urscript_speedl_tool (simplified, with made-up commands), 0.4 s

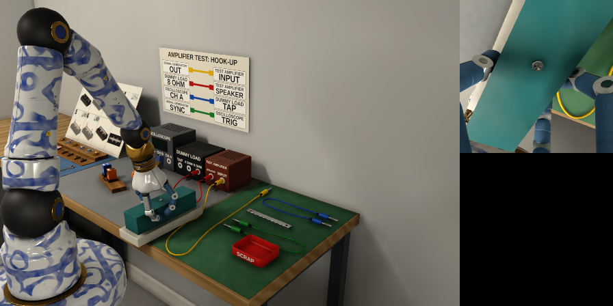R -203 573 1064, 14 98 15, 74 0 -68, 48, tips 0 -48 146, 14 20 142, -14 20 142. Base. Camera 631, 0 35 94, 100 1 0

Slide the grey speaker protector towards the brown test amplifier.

speedl(in_tool([0.010, -0.002, -0.018, -0.01, -0.11, -0.01]), a=5)
rq_move(197)
set_thumb([0.000, 0.000, 0.000])
set_index([0.000, 0.000, 0.000])
set_middle([0.000, -0.001, -0.001])
set_base([0.000, 0.000, 0.000])
